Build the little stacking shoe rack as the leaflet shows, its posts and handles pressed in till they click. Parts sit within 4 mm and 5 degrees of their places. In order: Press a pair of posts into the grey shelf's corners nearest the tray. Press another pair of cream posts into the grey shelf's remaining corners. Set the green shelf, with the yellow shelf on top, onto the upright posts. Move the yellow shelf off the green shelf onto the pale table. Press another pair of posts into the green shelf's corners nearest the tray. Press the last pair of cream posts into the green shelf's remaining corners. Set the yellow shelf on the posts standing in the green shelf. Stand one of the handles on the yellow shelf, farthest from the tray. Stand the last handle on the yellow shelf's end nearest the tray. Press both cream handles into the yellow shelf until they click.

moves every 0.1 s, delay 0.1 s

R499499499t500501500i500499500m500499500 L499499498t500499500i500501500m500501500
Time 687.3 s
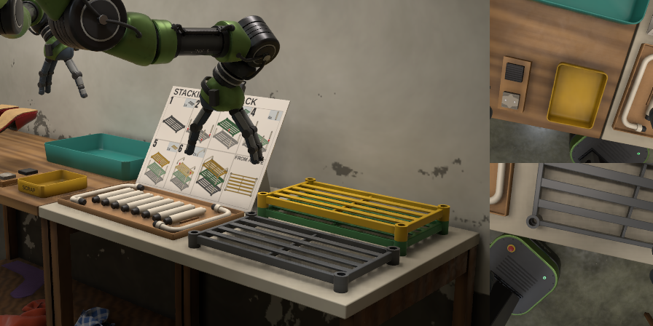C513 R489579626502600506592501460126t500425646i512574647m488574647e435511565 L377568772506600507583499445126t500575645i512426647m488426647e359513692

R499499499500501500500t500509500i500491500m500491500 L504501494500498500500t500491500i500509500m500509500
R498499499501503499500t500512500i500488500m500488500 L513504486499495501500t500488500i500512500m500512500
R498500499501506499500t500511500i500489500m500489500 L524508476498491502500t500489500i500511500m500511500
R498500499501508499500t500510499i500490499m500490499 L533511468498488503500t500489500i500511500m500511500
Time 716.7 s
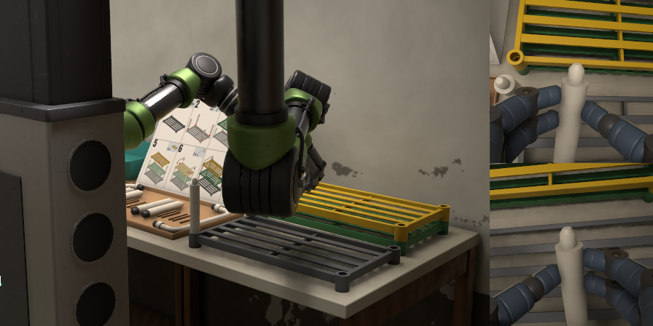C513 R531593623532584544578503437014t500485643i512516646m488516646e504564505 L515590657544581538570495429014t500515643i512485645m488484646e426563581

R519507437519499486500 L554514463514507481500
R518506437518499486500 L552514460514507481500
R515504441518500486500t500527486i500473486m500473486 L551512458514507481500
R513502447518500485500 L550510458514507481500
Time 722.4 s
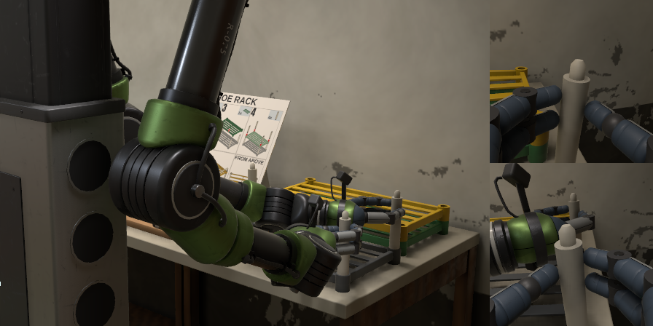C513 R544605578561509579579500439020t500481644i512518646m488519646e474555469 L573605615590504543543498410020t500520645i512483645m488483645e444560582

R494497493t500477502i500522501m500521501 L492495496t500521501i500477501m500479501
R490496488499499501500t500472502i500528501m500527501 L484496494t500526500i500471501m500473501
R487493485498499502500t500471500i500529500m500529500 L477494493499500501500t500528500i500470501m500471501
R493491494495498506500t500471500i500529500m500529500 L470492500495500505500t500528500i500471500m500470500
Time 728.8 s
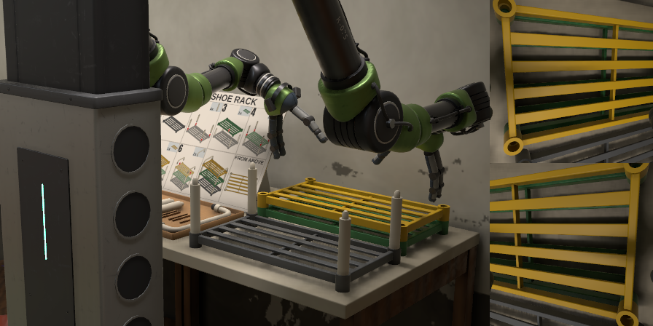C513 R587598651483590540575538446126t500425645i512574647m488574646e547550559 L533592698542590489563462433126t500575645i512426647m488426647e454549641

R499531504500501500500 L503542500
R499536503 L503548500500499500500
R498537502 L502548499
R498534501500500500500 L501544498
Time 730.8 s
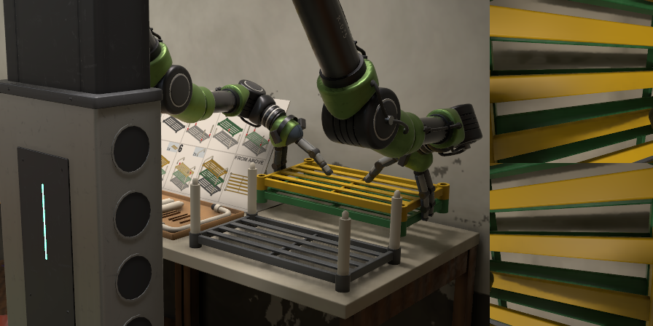C513 R584606654484590540574538445126t500425645i512578645m488579645e546549561 L536606696542590489564462433126t500575645i512422644m488422645e456549641

R486437493i500486505m500486505 L489438491i500513505m500513505
R481439487i500486505m500486505 L485439484i500513505m500514505
R475449475i500486505m500486505 L479449471499500500500i500514505
R470461464501498501500i500486505m500485505 L473461459m500514505
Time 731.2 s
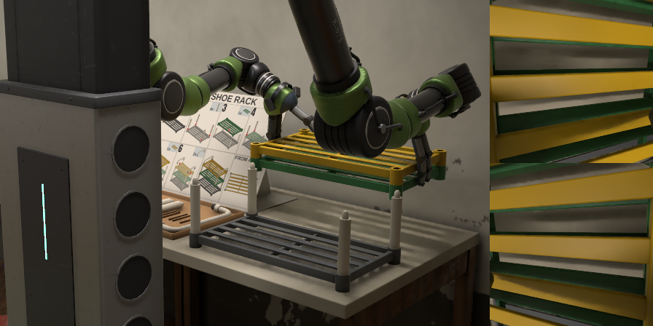C513 R580586652485590540575537445126t500425645i512576645m488577646e543552557 L532586693542590490565462433126t500575645i512423645m488423645e453552638

R466475454i500486505 L469475449499500499500i500514505m500515505
R464484449i500486505m500485505 L467484444i500514505
R462491447i500486505m500485505 L466491442499500499500i500515505m500515505
R461494447i500485505 L465494442m500516505
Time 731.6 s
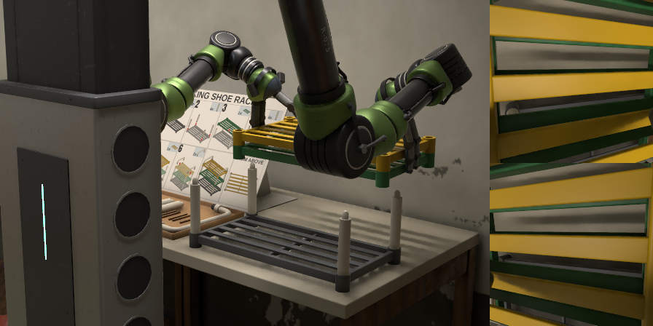C513 R568578634484590540575537445126t500425645i512575646m488575646e531560544 L519578676542590490565463434126t500575645i512424646m488424646e443560621

R460496448500498502500m500485505 L465496442i500515505
R461497449m500485505 L465497443
R464498452i500485505m500484505 L468498447i500516505m500516505
R467499457 L472499453m500517505
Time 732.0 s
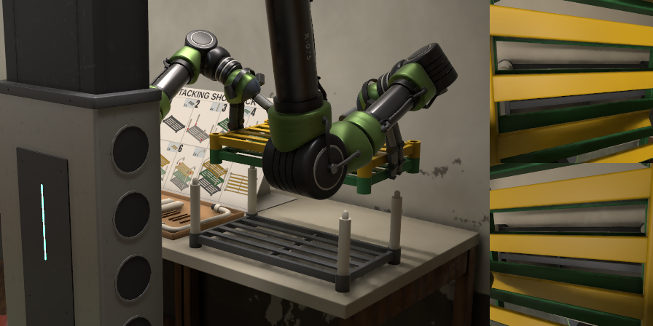C513 R557577619484590540575537446126t500425645i512575646m488575646e521563534 L508577660541591491566463434126t500575645i512424646m488424646e435563608

R472501465 L478501461
R478503473i500484505 L483503469i500516505
R484506483m500483505 L489505479i500516505m500517505
R490507492 L495507487
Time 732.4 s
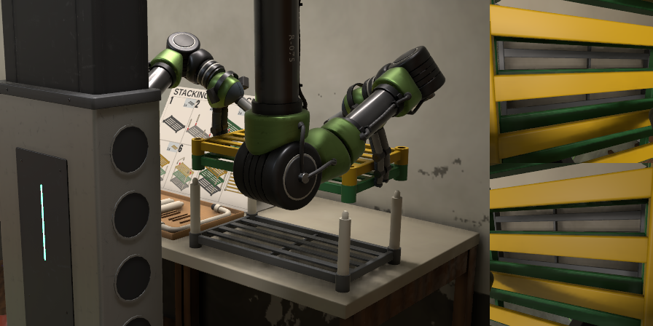C513 R549578607483590539575537446126t500425645i512575646m488575646e511564524 L500578648541591490566463434126t500575645i512425646m488425646e427564595

R494506498 L499505493i500517506m500517506
R496503500i500483505
Rm500483505
Rm500482505 Lm500518505
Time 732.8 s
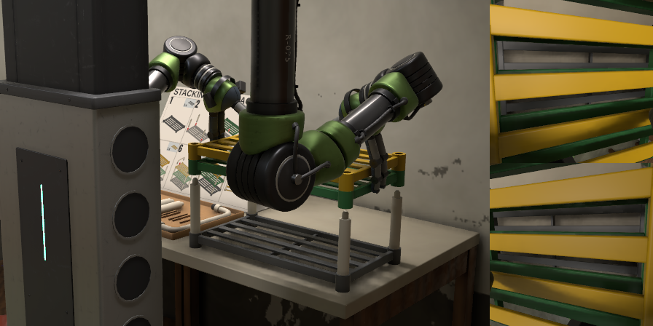C513 R548580605483591539575537446126t500425645i512575646m488575646e508564522 L499580647541591490566463434126t500575645i512425646m488425646e426564592

Ri500483505 L502499496i500518505m500518505
hold
R497499501 L502500496m500518505
R498501502500499501500 L503502497498501499500
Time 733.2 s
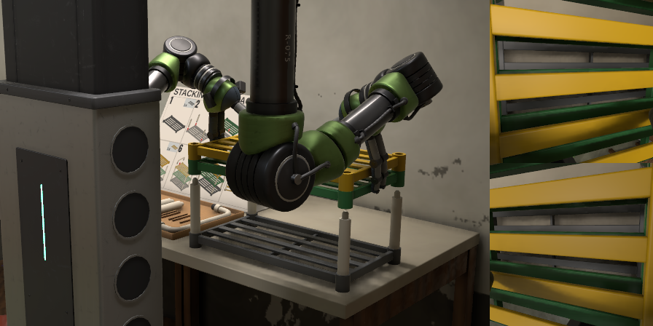C513 R548580605483591539575537446126t500425645i512575646m488575646e508564522 L499580647541591490566463434126t500575645i512426647m488426647e426564592

R498503502i500483505 L503504497m500518505
R497505502 L503505497
R497505501501500502500m500482506 L502505496
R496506501 L502505496
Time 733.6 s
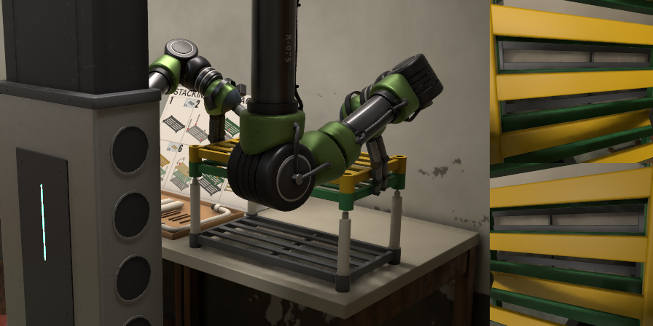C513 R549581605483591538576537446126t500425645i512575646m488574646e508564522 L499582647541591489566463435126t500575645i512426647m488426647e426564592

R496506501i500482505 L502506496
R496506501 L502506496499500499500
R496506501 L502506496
R496506501 L502506496
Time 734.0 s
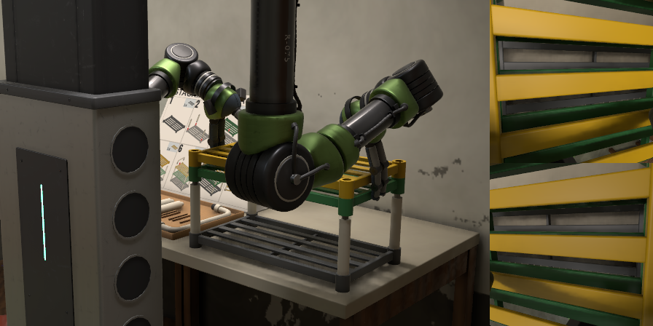C513 R548584605483591538575537445126t500425645i512574646m488574647e508564521 L499584647540591490566463435126t500575645i512426647m488426647e425564591

R497506501 L502506496
R497504501m500481505 L502504496
L502503496
R496501501 Lm500517505
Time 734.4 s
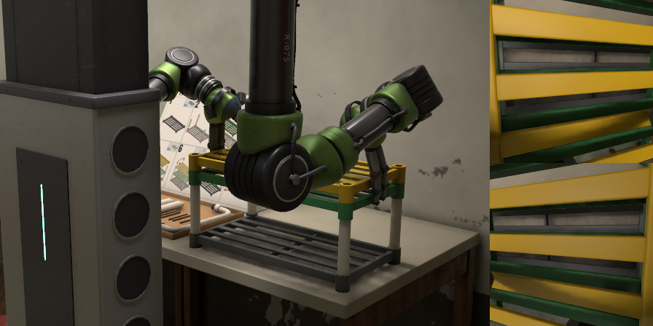C513 R549586605483591538575537445126t500425645i512574647m488574647e507564521 L499586647540591490566463435126t500575645i512426647m488426647e425564591

hold
R496500502
Rm500483505
hold
R496500501i500484505 L502499497
R499499499 L499498499i500516504
R503498496 L496498502
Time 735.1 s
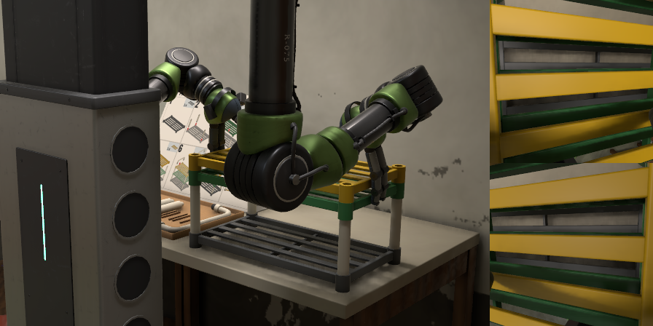C513 R549586605483591538575537445126t500425645i512573647m488573647e507564521 L499586647540591490567464435126t500575645i512426647m488426647e425564591

R506498494 L493498504
R507498492m500486503 L492498505m500514504
R506498493i500491502m500490502 L493498504i500510503m500510503
R504497495i500495501m500494501 L494497503i500505501m500506501
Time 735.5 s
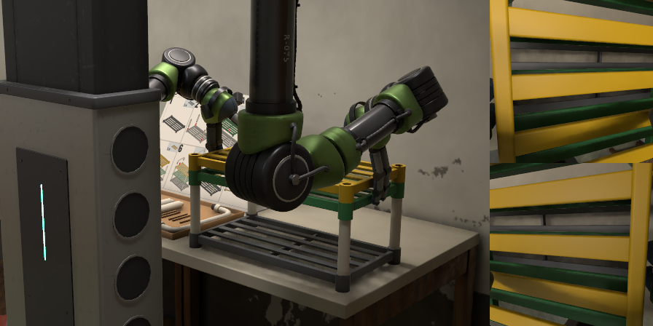C513 R551586603482591538575538446123t500425645i512565650m488565650e508564522 L497586649541591489566462435123t500575645i512435649m488434649e426564591

R502496497i500500499m500499500 L496495501i500501500m500502500
R500493498i500504499m500503499 L498493500i500497499m500498499
R500488499i500509497m500508498 L499488499i500490498m500494499
R499484500i500511497m500511497 L500484499i500489497m500489497
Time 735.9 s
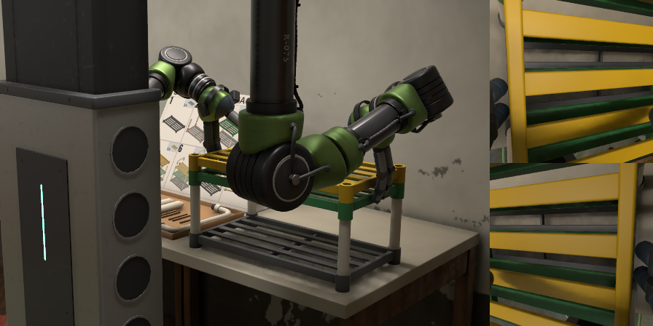C513 R552584602482590539575538446121t500425645i512563650m488562650e508564522 L496584649541590489566462435120t500575645i512437650m488438650e426564592

R499482501i500509497m500510497 L501482499i500491497m500490497
R497484502 L502484498i500495498m500492497
R495488503i500503499 L504488496
R493492505 L506492493m500498499
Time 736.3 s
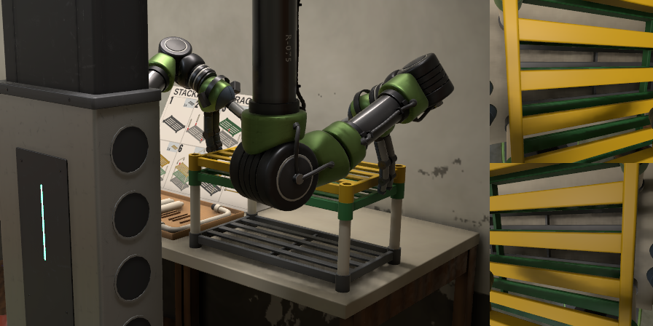C513 R551579603482590539575538446126t500425645i512573647m488573647e510564523 L496579649541590489566462435126t500575645i512427647m488427647e427564594

R491496506m500501500 L508496492
R490498506 L508498492
R492499505 L507499493
R494499504 L505499494
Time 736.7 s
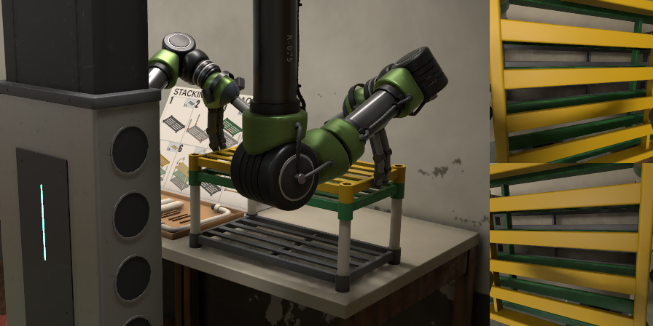C513 R549577605482590539575538446126t500425645i512574646m488574646e510564523 L499578647541590489566462435126t500575645i512426646m488426646e426564593

R496495503 L503495496
R499491502i500495502m500495502 L503491499m500505502
R505487507m500493503 L507487506i500506503
R512486514i500492503m500492503 L514486513i500508503m500508503
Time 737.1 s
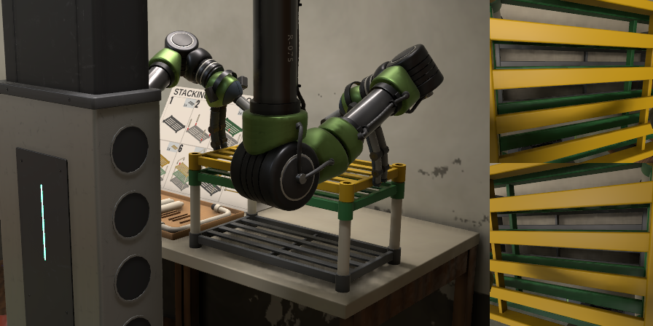C513 R548576606482591538575538446126t500425645i512579644m488579644e510564523 L500576646541591489566462435126t500575645i512421644m488421644e426564594

R521489523i500491503m500491503 L522489523i500509504m500509504
R529493531i500491504m500490504 L530493530i500510504m500510504
R536496538i500490504m500490504 L537496538i500510504
R540498543i500490504m500490504 L542497542i500511504m500511504
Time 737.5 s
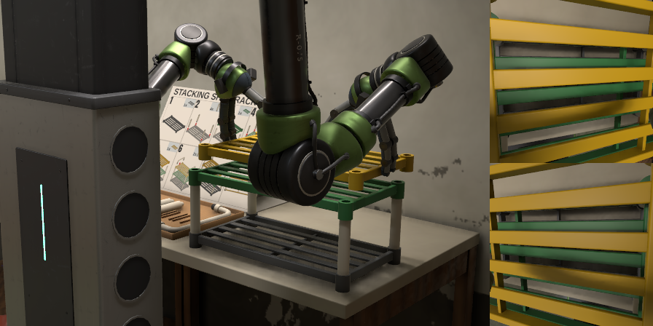C513 R556573614482591538575538446126t500425645i512578645m488578645e521563533 L508573655541591489566462435126t500575645i512422645m488422645e434563606

R542498546i500489504m500489504 L544498545i500511504
R543499547i500489504m500489504 L545499545i500511505m500512505
R543499547i500489504m500488504 L545500545i500512505
R542501546i500488504 L545501545m500512505
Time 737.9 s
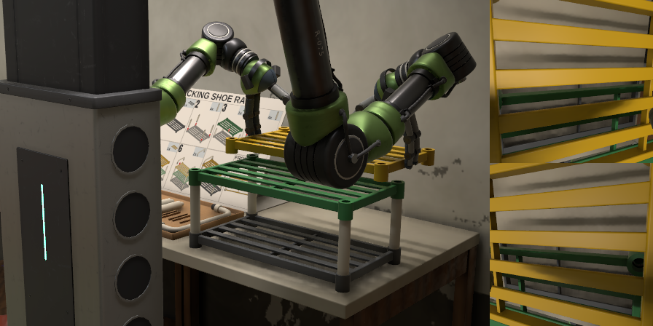C513 R569573627482591538575538446126t500425645i512577645m488577645e532560543 L520573668540591488566462435126t500575645i512423645m488423645e442561618

R541506545m500488504 L545506544500501498500i500512504
R538514543502501499500i500488504m500488504 L542513542i500512504m500512504
R528529535i500488504m500488504 L533528534501501498500i500513504m500513504
R516544527i500488505m500487505 L521544525
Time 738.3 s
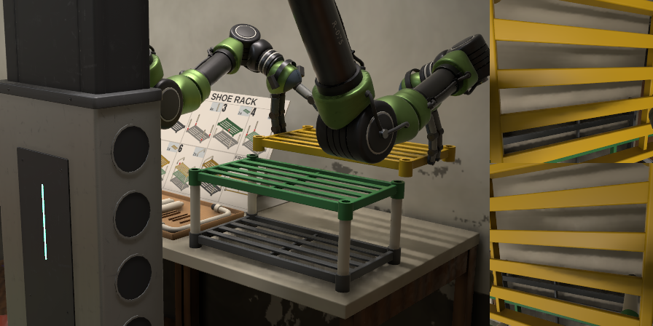C513 R586576644482591538575538445126t500425645i512576646m488576646e547551556 L537576685541591488565462435126t500575645i512425646m488425646e455552635

R505555518i500487505 L510555515
R498560513 L503560510m500512504
R494561510502500500500m500486505 L499561507500501498500
R493561508i500486504 L498561505
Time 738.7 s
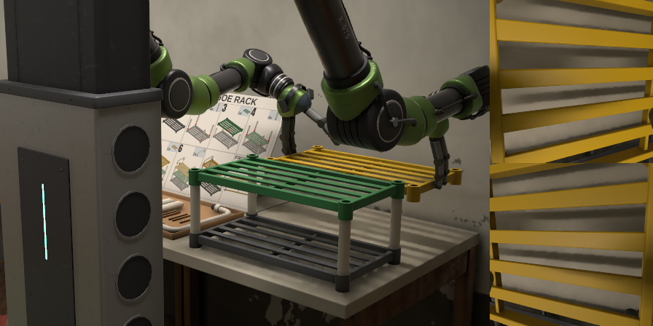C513 R589592649483591539575537445126t500425645i512575646m488575646e548549559 L540592692541591489565462434126t500575645i512426647m488426647e456550638

R494556506 L499555503500501499500
R495548505 L500548501i500512504
R495538503m500486504 L500539499
R495530502501500500500 L500530498i500513504m500513504
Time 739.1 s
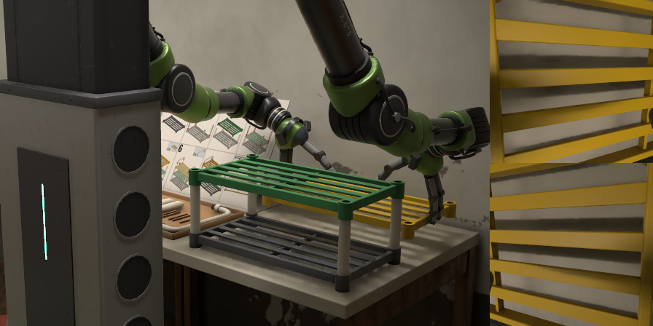C513 R588611651483590539575538445126t500425645i512574646m488574647e550547561 L539611694541590489565462434126t500575645i512425646m488425646e458548642

R496521501 L500520497
R496512501i500487504 L501512497
R496506501
L502502496
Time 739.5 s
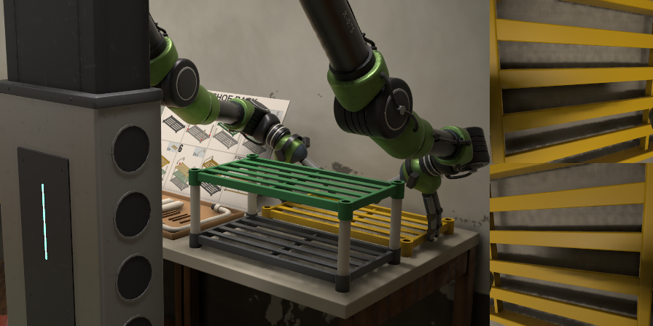C513 R588620652484591539575537445126t500425645i512574647m488574647e552545563 L539620695541591489565463434126t500575645i512426647m488426647e460546644

Ri500488504m500488504
hold
hold
R499500498t500509500i500497501m500497501 L498500498t500491500i500503501m500503501
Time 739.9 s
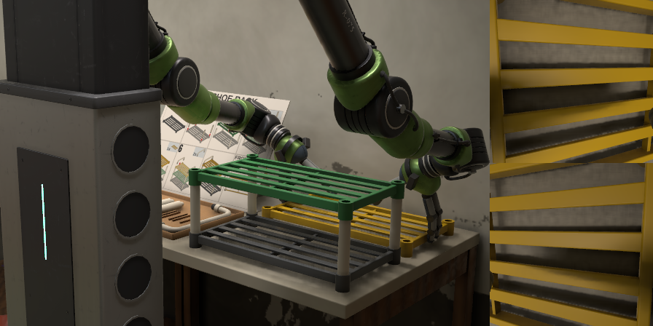C513 R588620652485591539575536445126t500425645i512573647m488573647e552545564 L539620695541591490565463433126t500575645i512427647m488427647e460545645

R502499495t500513500i500499500m500499500 L495499501t500488500i500501500m500501500
R505499493t500512500m500499500 L492499504t500488500i500499500m500499500
R507499491t500511500i500501500m500501500 L491499506t500489500i500499500m500499500
R507498492t500512500i500501500m500501500 L491498506t500489500
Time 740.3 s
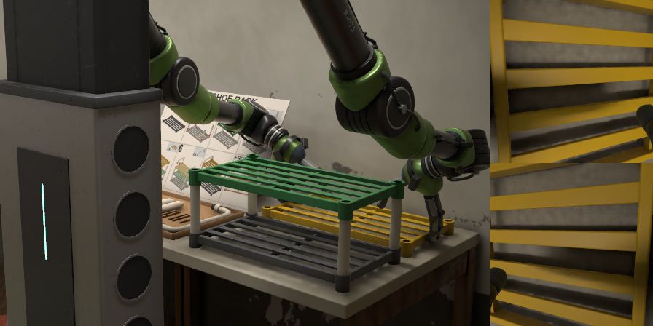C513 R589620651484590540575538445118t500437646i512572647m488572647e552545563 L538620696541590489564462433119t500563646i512426647m488426647e460545645

R505496494t500512500 L493497504t500489500
R502493496t500511500 L496495501t500489500
R500488498t500511500 L498492500t500489500
R498481499t500512500 L499487500t500489500
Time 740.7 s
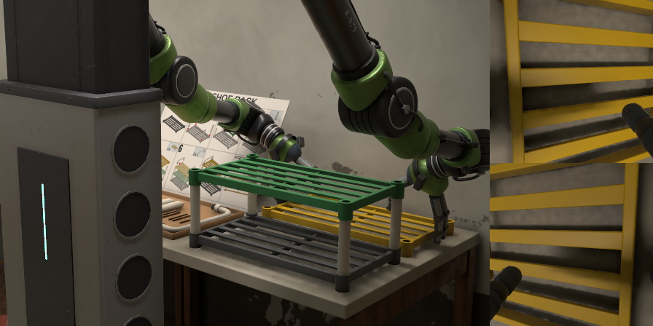C513 R591619649483590540575538446106t500451646i512574647m488574647e553545562 L536620697542590488564462433107t500550646i512426647m488426647e459545646

R496474501500501499500t500512500 L498482500t500489500
R487469505498501498500t500512500 L496477499502500501500t500489500
R476465510497501496500t500512500 L492474499503499502500t500488500
R463466517495502493500t500512500 L487476499506498504500t500488500
